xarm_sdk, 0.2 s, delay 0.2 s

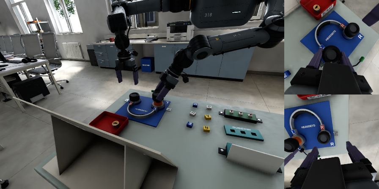R 382 -480 131, 0 0 -100, -17 -99 0, 94. L 428 -304 82, 20 -54 -82, -94 -35 0, 58. Base. Camera 992 -205 412, -83 -27 -49, -26 96 -8
right.set_servo_cartesian([382.1, -479.6, 131.4, -179.8, -0.2, -9.9])
right.set_gripper_position(848)
left.set_servo_cartesian([427.7, -303.8, 82.0, 179.8, -34.8, -69.3])
left.set_gripper_position(520)
base.move(0.0, 0.0, 0.0)

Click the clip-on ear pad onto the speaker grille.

right.set_servo_cartesian([382.0, -479.4, 131.4, -179.8, -0.1, -9.9])
left.set_servo_cartesian([427.4, -304.6, 62.6, 179.9, -34.9, -69.4])
left.set_gripper_position(434)
base.move(0.2, 0.1, 0.0)
